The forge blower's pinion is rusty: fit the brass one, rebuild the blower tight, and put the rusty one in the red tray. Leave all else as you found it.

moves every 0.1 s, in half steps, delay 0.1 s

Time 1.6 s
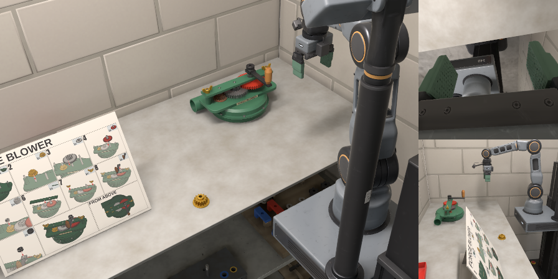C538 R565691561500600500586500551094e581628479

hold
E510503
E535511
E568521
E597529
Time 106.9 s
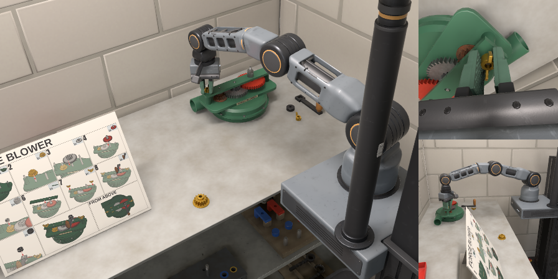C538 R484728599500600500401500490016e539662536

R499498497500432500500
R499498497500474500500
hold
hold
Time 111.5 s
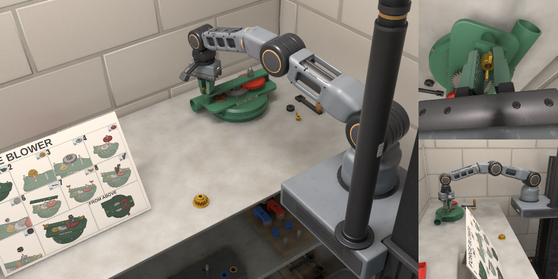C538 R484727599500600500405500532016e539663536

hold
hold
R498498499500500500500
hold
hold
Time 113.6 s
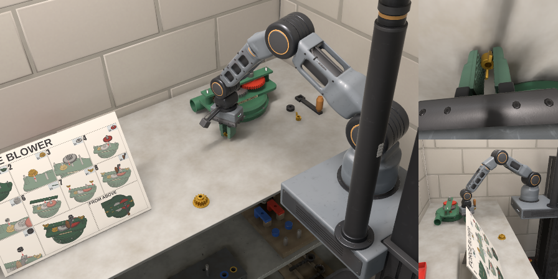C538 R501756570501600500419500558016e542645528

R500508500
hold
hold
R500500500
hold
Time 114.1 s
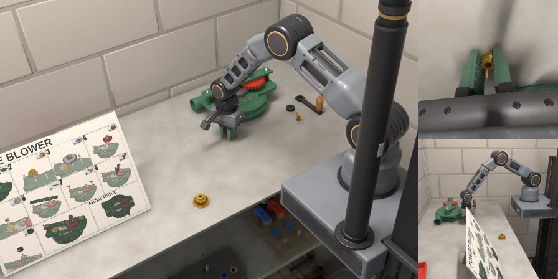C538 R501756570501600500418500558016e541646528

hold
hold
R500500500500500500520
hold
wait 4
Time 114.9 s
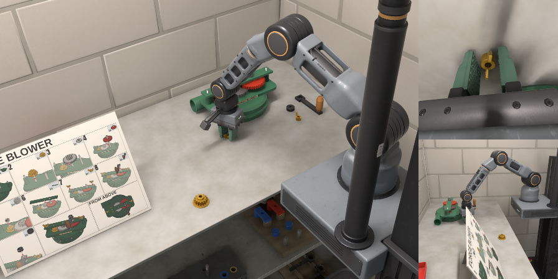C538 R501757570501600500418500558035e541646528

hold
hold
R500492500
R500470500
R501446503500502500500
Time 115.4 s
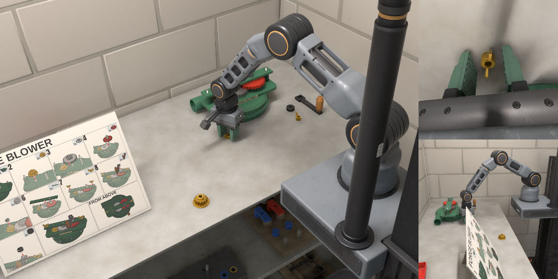C538 R500754570501600500418500558036e542644527

R503424514500504500500
R509414531500508500522
R516414551500514500500
R522424569500518500500
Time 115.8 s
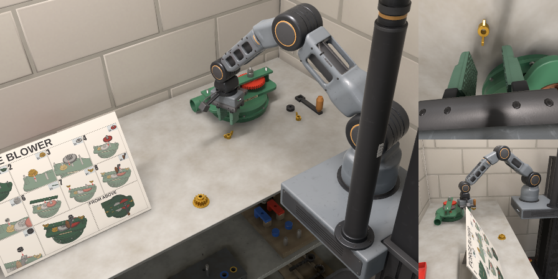C538 R502737577500600500422500563036e548637526

R524436582500520500500
R527446588500524500500
R528454594500526500500
R529462596500524500500
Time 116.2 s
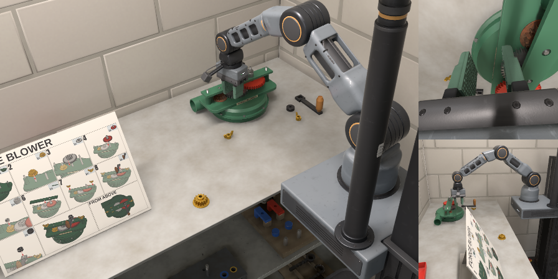C538 R508724595500600500434500575036e552639532

R528470598500524500500
R527480591500524500500
R521494571500520500500
R513502545501512498500
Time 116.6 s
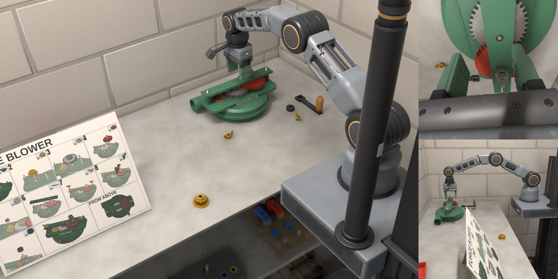C538 R513720614500600499447501585058e554652542

R506502522
hold
R500500500
hold
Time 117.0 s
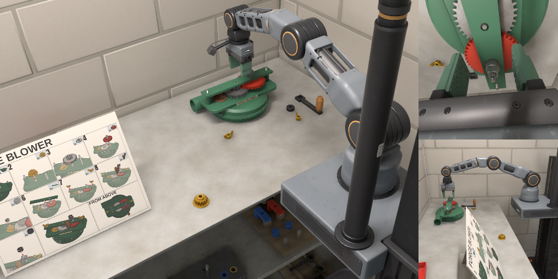C538 R514720616501600500449501586058e554655543

R497506498
R488518493502502501500
R483532490
R485540491
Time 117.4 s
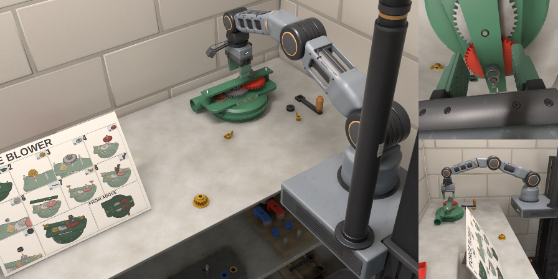C538 R512724615500600501450500587058e553656543

R491538495
R497530498
R499520497
hold
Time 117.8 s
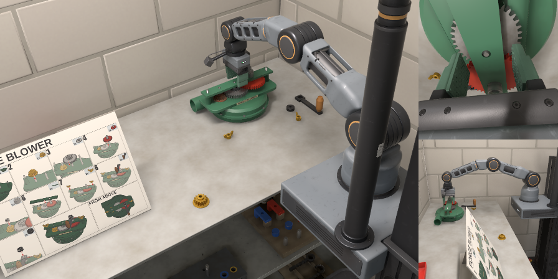C538 R511731614500600500450500587058e552658543

R500502500
R499500502499500502460
R500500500499500502460
R500500500500500500460
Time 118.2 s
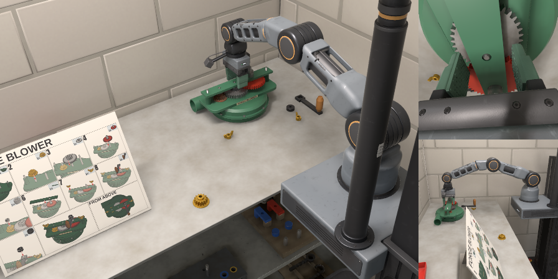C538 R511731614500600500450500587058e552658544

hold
R500500500500500500460
R500500500500500500460
R502500501500500500490
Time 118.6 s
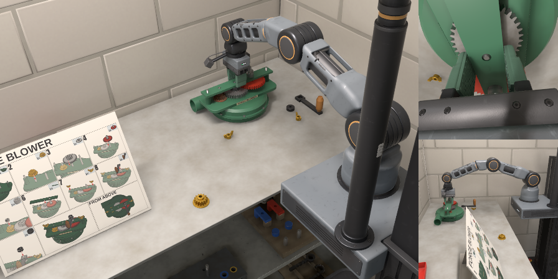C538 R511731614500600500450500586040e552658544

R500500500500500500490
R500500500500500500490
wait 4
R502488501
R502476501
R500460500
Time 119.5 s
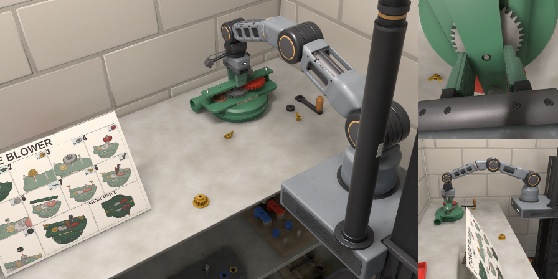C538 R511730615500600500450500586040e552658543

R501448498
R499438497
R499438495
R494456471
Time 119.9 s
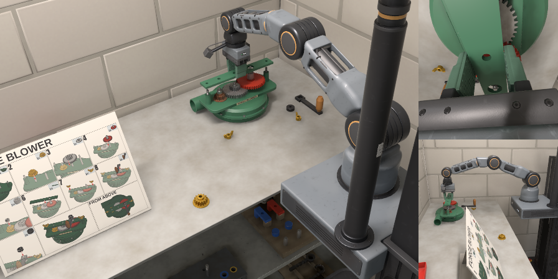C538 R511718614500600500450500586040e553653542

R488484442
R484508418
R481526407
R480538404
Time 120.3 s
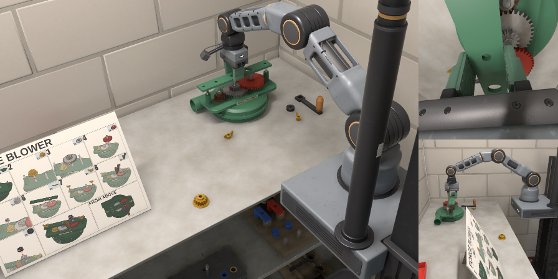C538 R507720598500600501450499587040e552640533

R480542404
R482544405
R482546405
R481550410
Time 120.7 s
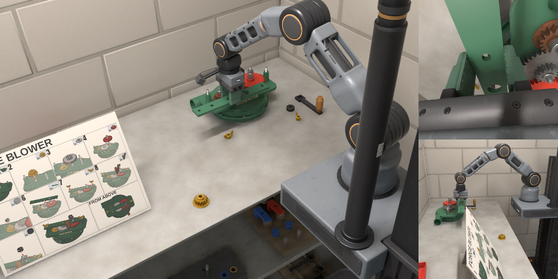C538 R503730578500600500450500587040e550634524

R480550412
R483554411
R484556414
R484558418
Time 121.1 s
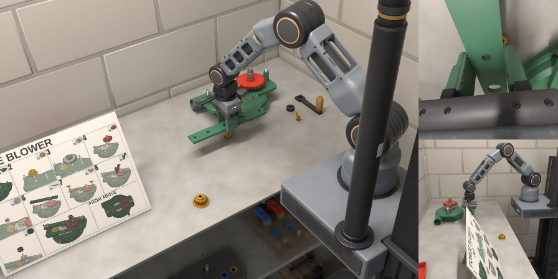C538 R499743559500600500450500587040e545634519

R484558425
R489550447500498500500
R495540469
R499528490
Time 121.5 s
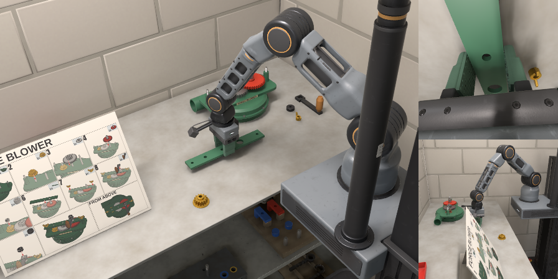C538 R497755547500600501449500586040e538638516

R499516497
R500504500
hold
R502498501
hold
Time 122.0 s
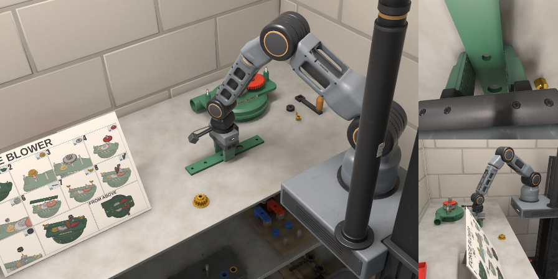C538 R497757547500600500449500586040e537639517

hold
hold
R500500500
hold
hold
R500496500
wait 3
R500500500500500500518
hold
hold
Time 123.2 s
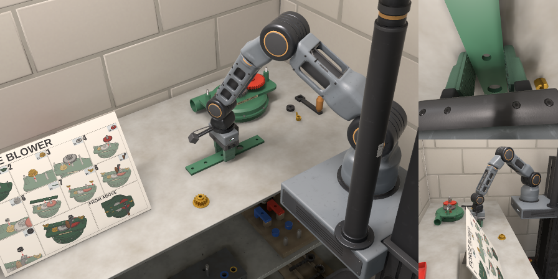C538 R497757547500600500449500586040e537639517

hold
hold
hold
hold
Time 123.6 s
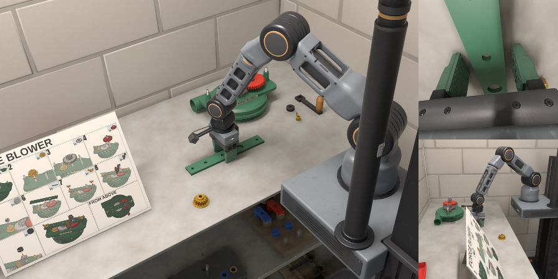C538 R497757547500600500449500586058e537639517

hold
R501494503
R501480505500502500500
R502464520500506500478
R502450548500514500500
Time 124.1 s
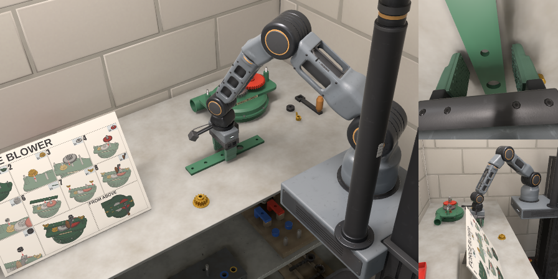C538 R497753549500600500451500587058e539637517

R502444575500520500500
R503442593500524500500
R503442597500526500500
R504442600500526500500
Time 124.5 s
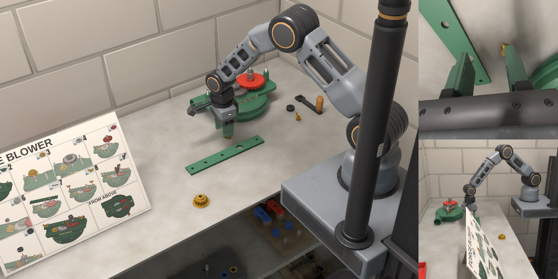C538 R497741567500600500466500594036e544637522

R504446600500526500500
R504450600500528500500
R504450600500528500500
R504452603502528501500
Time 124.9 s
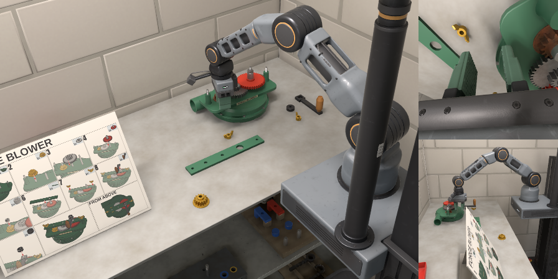C538 R498730589500600499486501599036e547642530

R503460593503524499500
R501476573501518498500
R500488547500512500500
R501496522
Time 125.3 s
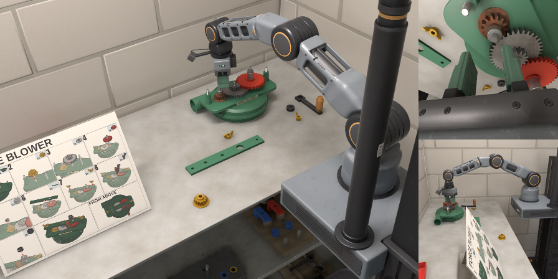C538 R499724604501600499500501600036e547654538

R500498507502502501500
hold
hold
hold
hold
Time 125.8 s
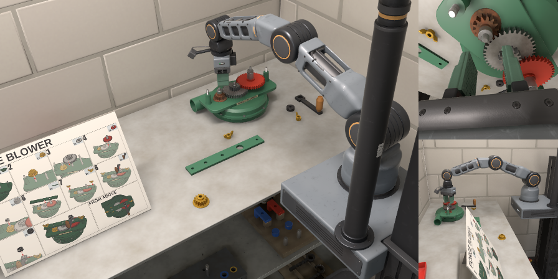C538 R499723605500600500501500600036e547654538

R499500497
R499498497
hold
hold
hold
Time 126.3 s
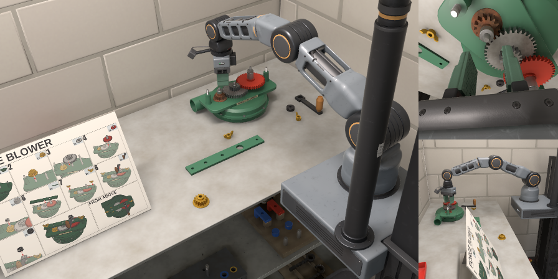C538 R498723605500600500501500600036e547654538

R490516501
R481530500
R481540500
R488538500
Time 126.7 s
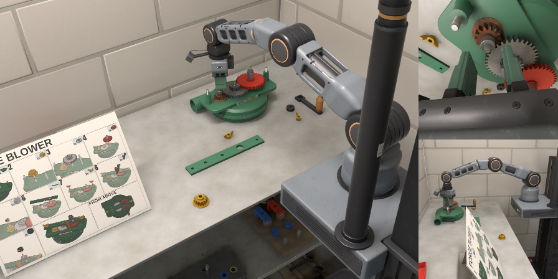C538 R496728605500600500501500600036e545659539

R496532500
R497524501
R500512500
R500504500
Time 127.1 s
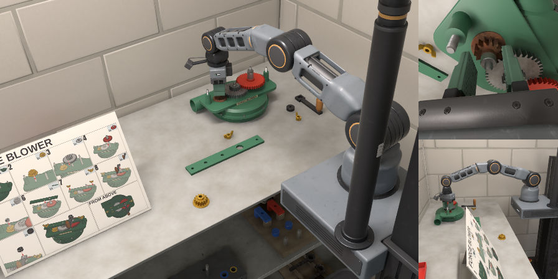C538 R495734605500600500501500600036e544662540

hold
R500500500500500500464
hold
hold
hold
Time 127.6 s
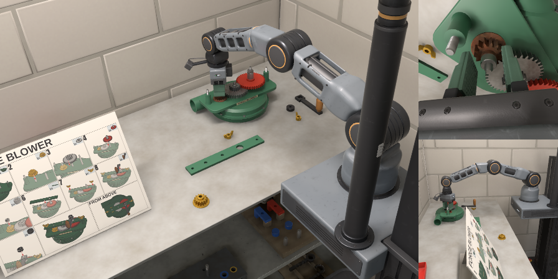C538 R495734605500600500501500600026e544662540

hold
hold
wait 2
R500488500
R500476500
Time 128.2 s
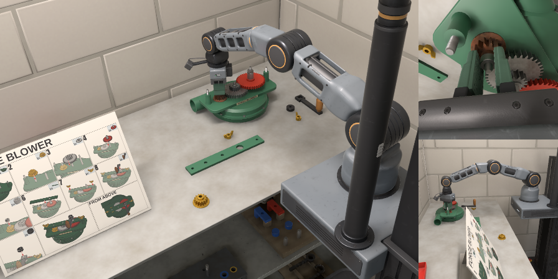C538 R495734605500600500501500600018e544661539

R501466498
R504460493500506500500
R517450475500530500500
R533448452500556500500
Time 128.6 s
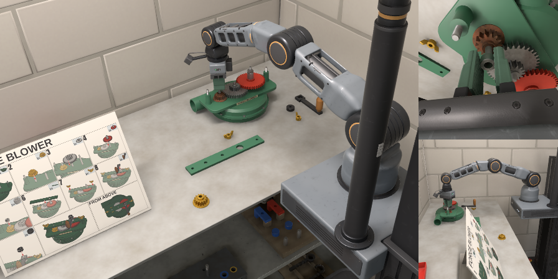C538 R496726604500600500505500600017e546653537

R548462431500578500500
R556486417500592500500
R554522421498590499500
R548556431497580501500
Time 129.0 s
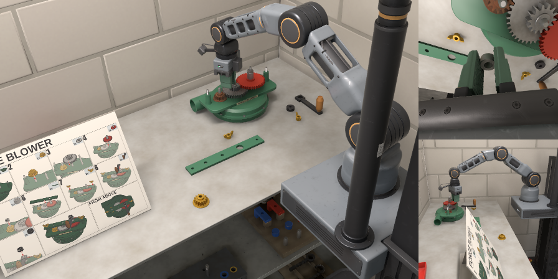C538 R506720589500600501560499580017e553633527

R534588450498560499500
R522600467500540500500
R513606478500524500500
R510602487500514500500
